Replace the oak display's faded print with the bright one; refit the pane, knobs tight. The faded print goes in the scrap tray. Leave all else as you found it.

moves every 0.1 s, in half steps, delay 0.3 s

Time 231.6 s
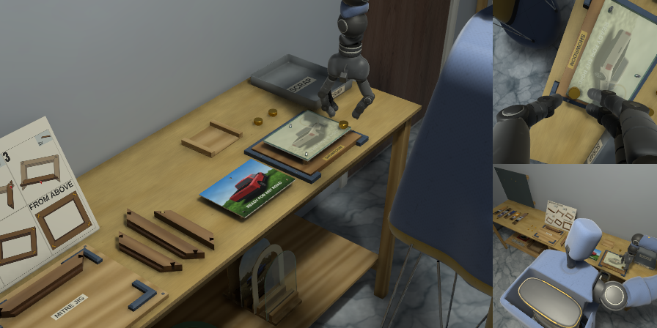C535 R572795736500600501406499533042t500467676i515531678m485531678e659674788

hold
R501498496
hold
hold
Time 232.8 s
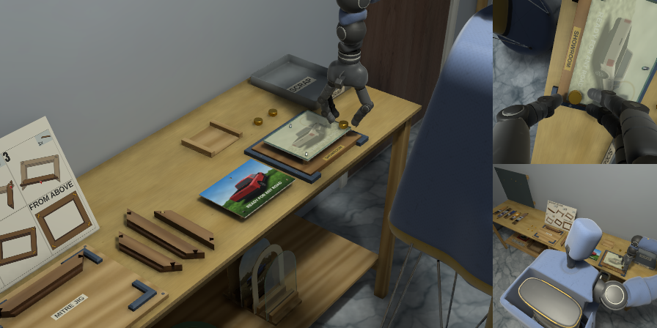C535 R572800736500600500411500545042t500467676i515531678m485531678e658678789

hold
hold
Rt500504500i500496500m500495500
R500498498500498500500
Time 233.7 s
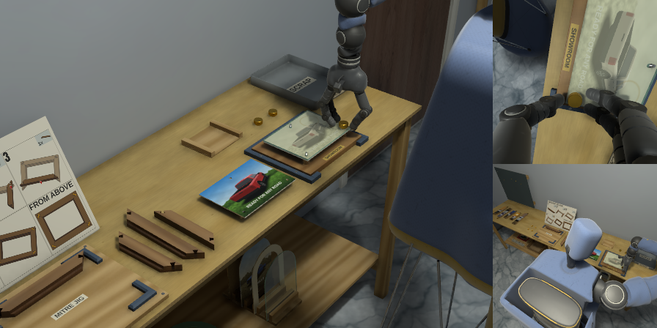C535 R572803736500600500413500548035t500470676i515528678m485527678e657680789

R502498498502498500500i500496500m500495500
R500496498502498500500t500504500i500496500
R500496498500498500500i500496500m500495500
R500496498500498500500t500500501i500496500m500495500
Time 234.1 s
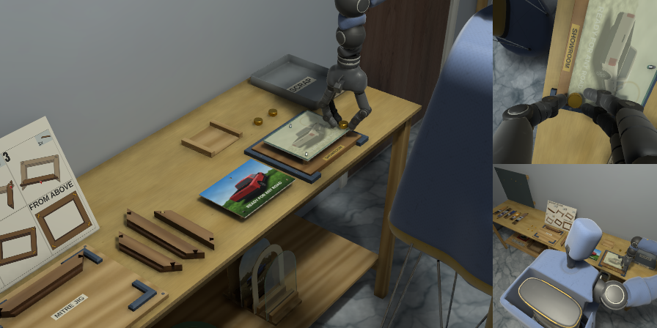C535 R572803736500600500412500547027t500474676i515524678m485523678e657680789

R500498498500498500500t500499500i500496500m500495500
R499498496500498500500i500496500m500501500
R501498496500498500500t500499500i500496501m500501500
Ri500496500
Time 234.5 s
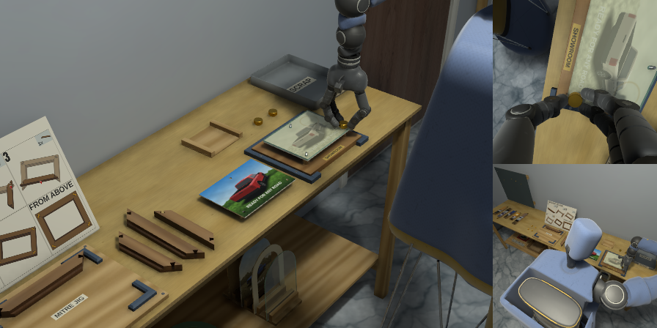C535 R572803736500600500411500546019t500477676i515519678m485517678e657680789

R502498498500492500500t500506498i500496498m500494498
R502498498500458500500t500513496i500491496m500488496e502496498
R502498498500422500500t500519493i500486494m500484494
R499496496500404500500i500486494e504494499
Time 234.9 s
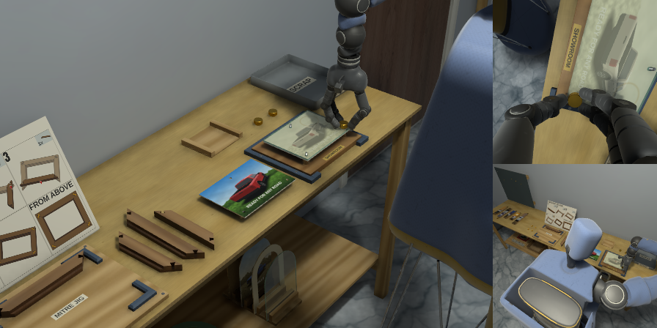C535 R572803736500600500411500545019t500476677i515516679m485517678e657680789

R499496496500400500500t500517493i500485494m500485494
R499496496500398500500e504492499
R499496496500400500500
R501496496502400500500
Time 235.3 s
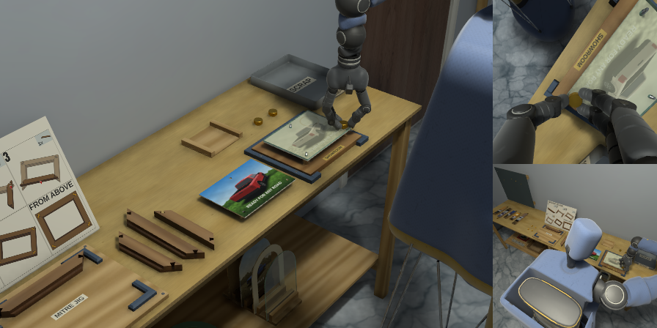C535 R572803736500600500400500500013t500479676i515515678m485514678e657679789

R501496496502400500500e502496500
R502496498500400500500
R500496498500400498500e502496500
R502496498500400500500
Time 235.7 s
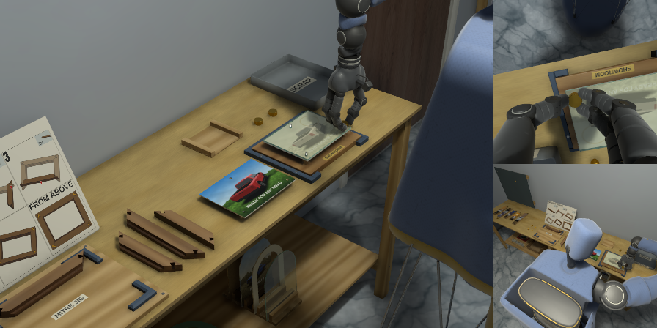C535 R572803736500600500425500433013t500479676i515515678m485514678e657677789

R502496498500400500500e506494499
R502496498500398500500
R502496498502400500500e500492498
R502496498502400500500
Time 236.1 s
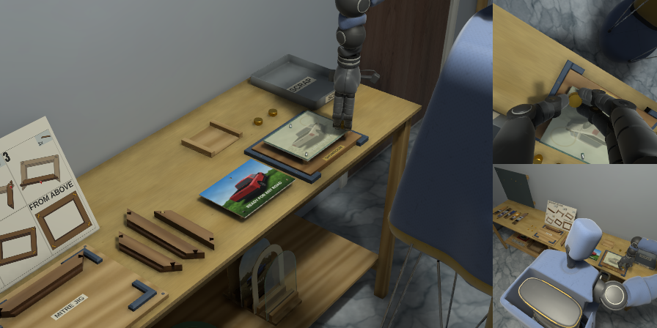C535 R572803736500600500489500401013t500479676i515515678m485514678e657676789

R502496498502400500500
R502496498500400500500e506494499
R502496498500400500500
R500496498500400500500
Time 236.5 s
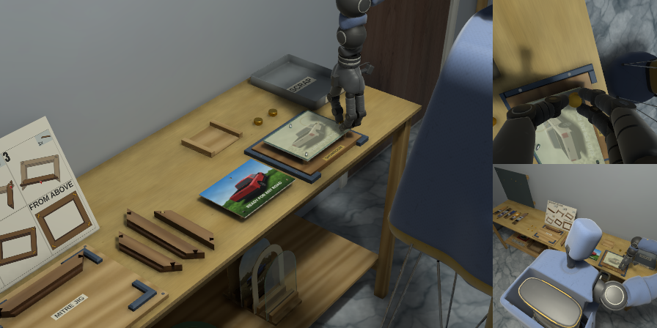C535 R572803736500600500558500418013t500479676i515515678m485514678e656674788

R500496498500400500500e500494498
R500496498502400500500
R500496498502400500500
R500496498500398500500e502494498
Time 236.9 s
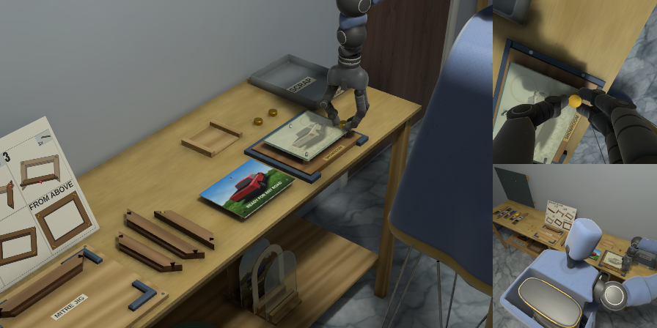C535 R572803736500600499597500478013t500479676i515515678m485514678e656673788

R500496500500398500500
R500496500500400500500
R500496498500400500500e504492499
R500496498500400500500
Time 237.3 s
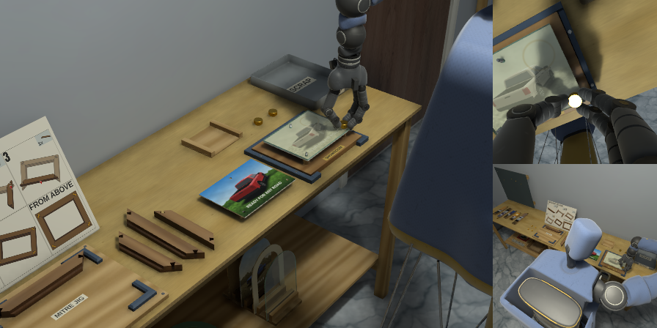C535 R572803736500600499587500548013t500479676i515515678m485514678e655671787

R500496498502400500500
R500496498502400500500e500494500
R500496498500410500500
R500496498500444500500
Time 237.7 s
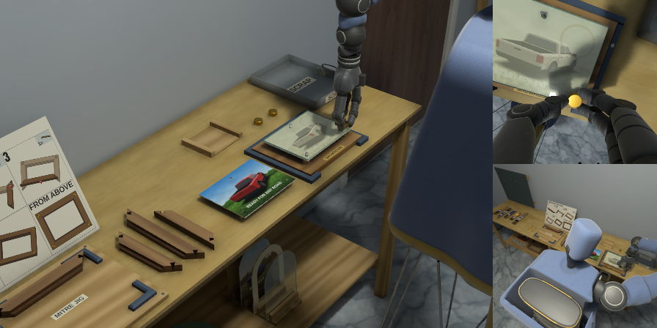C535 R572803736500600499533501594013t500479676i515515678m485514678e654669787

hold
Rt500515494i500489496m500488496
Rt500512496i500491497m500490497
Rt500509497i500493498m500493498
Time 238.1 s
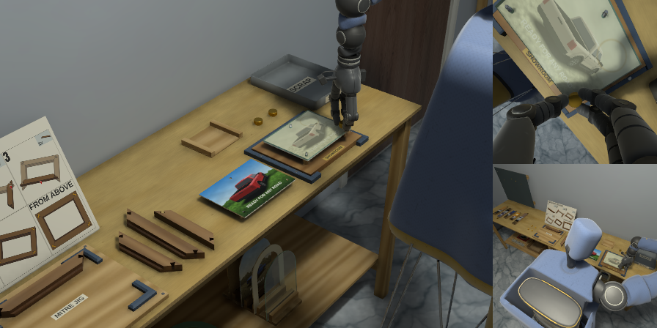C535 R572803736500600500474500597013t500479676i515515678m485514678e653668787

R500496498500502500500t500503499i500498499m500498499
R500498498500504500500t500499500i500501500m500501500
R500498498500506500500t500498500i500502500m500502500
R500498498500518500500t500497500i500503500m500503500
R500498498500550500500t500496499i500505499m500505499e506504501
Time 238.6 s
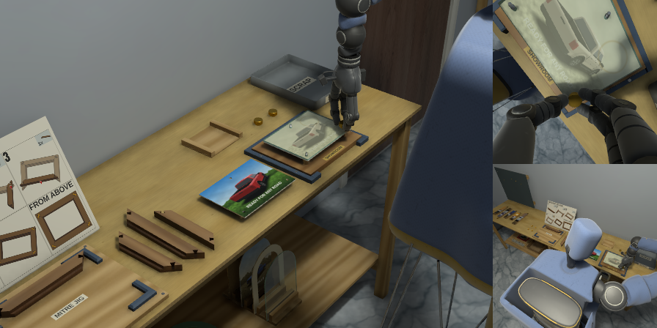C535 R572803736500600500473500596014t500478676i515515678m485514678e653668787

R499498496500582500500t500494500i500508500m500510500
R499496496500596500500t500496500m500508500e509510503
R502496498500600500500t500500501
R502498498500600500500t500502500e509512503
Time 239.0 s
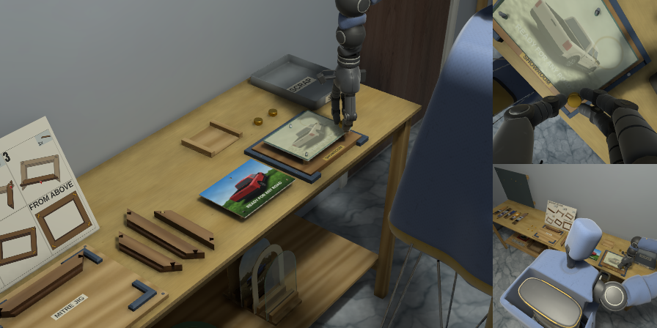C535 R572803736500600500491500600021t500474676i515518678m485518678e654668787

R502500498502600500500
R499498496502600500500t500501500e505510503
R499498496500600502500
R502496498500600502500e513512502
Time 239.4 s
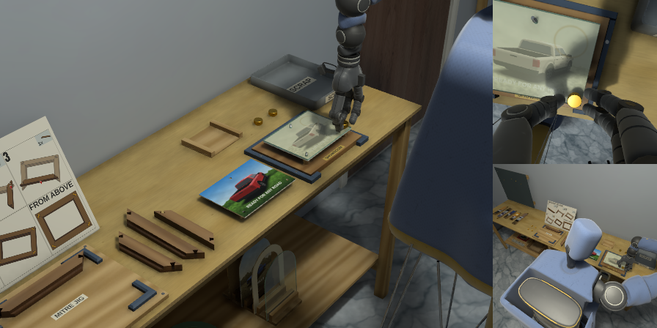C535 R572803736500600499558501581031t500472677i515525678m485525678e655670787

R502496498500600500500
R500496498500600500500e502508500
R499498496500600500500
R499498496500600500500
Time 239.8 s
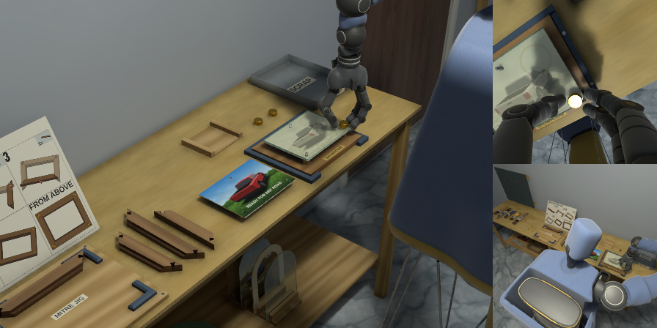C535 R572803736500600499598501522030t500473677i515525678m485525678e656672788

R502498498500600500500e509512503
R502498498500600500500
R500496498500600500500e502508500
R500498498500600500500
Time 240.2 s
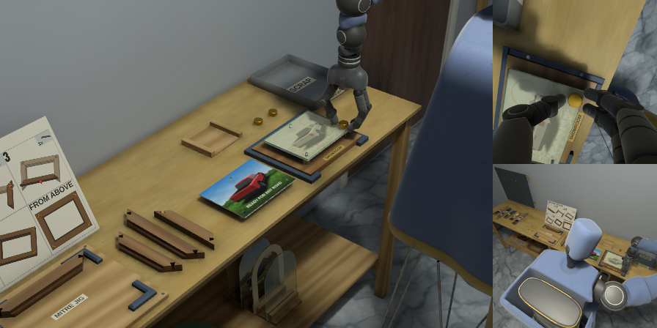C535 R572803736500600499588500452030t500473677i515525678m485525678e656674788

R500498498502600500500e505510503
R501498496500600500500
R499498496500600500500e504506501
R502498498500600500500
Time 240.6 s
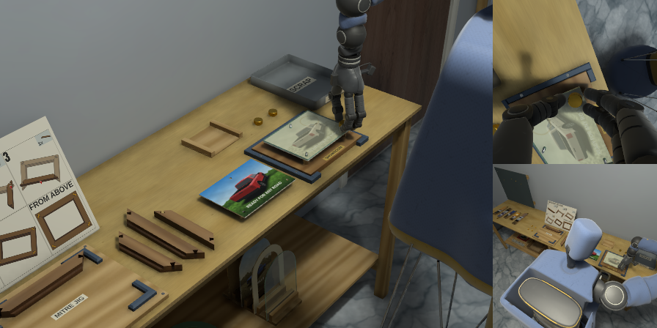C535 R572803736500600500542500409030t500473677i515525678m485525678e656675788

R500496498500600500500
R501498496500600500500e504510501
R500498498500600500500
R500496498500600500500e506504501
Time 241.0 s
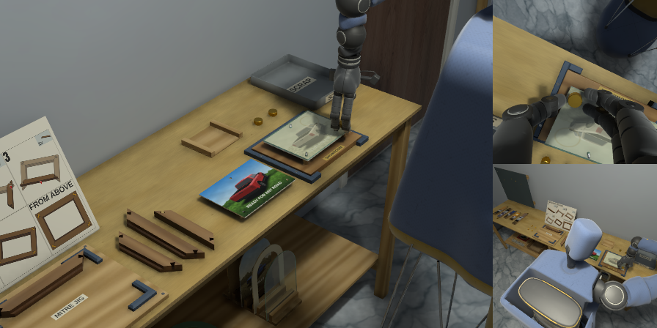C535 R572803736500600500462500408030t500473677i515525678m485525678e656676788

R500496498500600500500
R501498496502600500500
R502498498502600500500e507510503
R500498498500600500500
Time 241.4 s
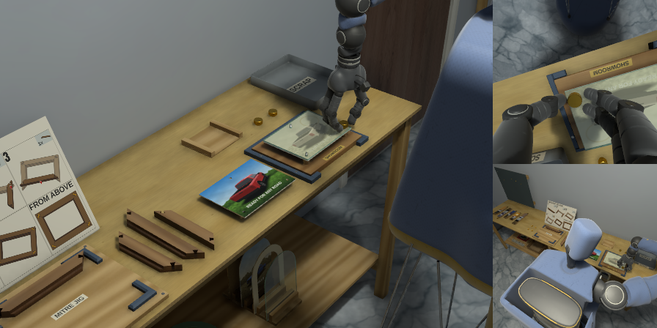C535 R572803736500600500410500457030t500473677i515525678m485525678e657678789

R500496498500588502500i500501500e508508501
R501498496500552500500
R499498496500518500500
R500498498
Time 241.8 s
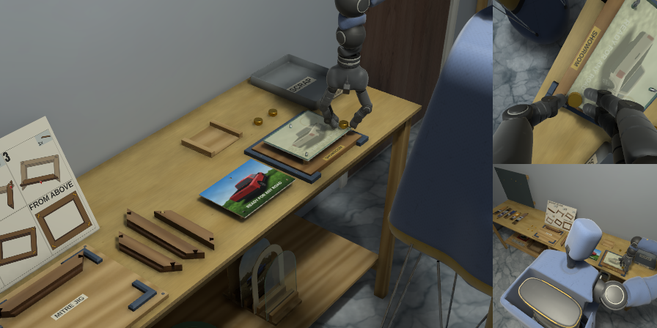C535 R572803736500600500404500527030t500473677i515525678m485525678e657679789

hold
hold
Rt500502500i500499500m500498500
R499498496500498500500t500505500i500495500m500495500
